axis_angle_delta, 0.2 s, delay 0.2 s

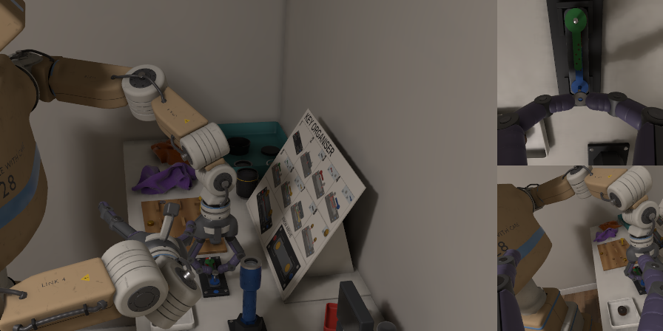R 384 -162 1131, -29 95 -7, 91 26 -33, 126, tips 0 -74 146, 0 74 147. L 470 82 857, 0 0 -100, 97 24 0, 10, tips 0 14 130, 0 -13 130. Base. Camera 587 -1134 1716, -4 90 -44, 100 6 3

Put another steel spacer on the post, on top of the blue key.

right position: 0.0 0.0 0.0; rotation: -0.68 -0.73 0.00 0.1
left position: -0.1 0.1 -0.6; gripper: 0.0; thumb: 0.0 -0.2 -0.2; index: 0.0 0.3 -0.2
base: 0.0 0.0 0.0
